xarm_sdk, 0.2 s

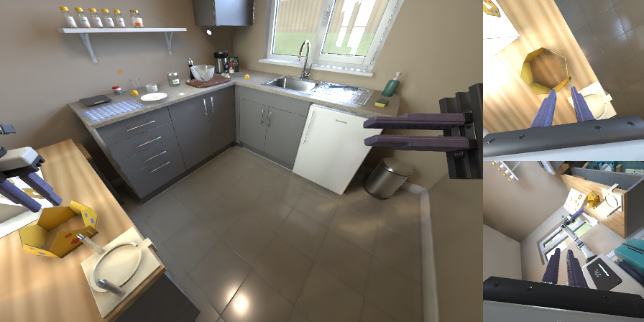R 380 -182 467, 0 100 -1, -74 -1 -67, 16. L 392 581 200, 0 0 -100, 50 -87 0, 35. Base. Camera 155 6 586, 77 5 -64, 7 -100 0
right.set_servo_cartesian([380.1, -181.7, 466.8, -90.5, 47.8, -0.2])
right.set_gripper_position(107)
left.set_servo_cartesian([392.2, 580.7, 199.7, 179.8, -0.1, 30.1])
left.set_gripper_position(236)
base.move(0.0, 0.0, 0.0)

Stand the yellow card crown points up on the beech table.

finish()
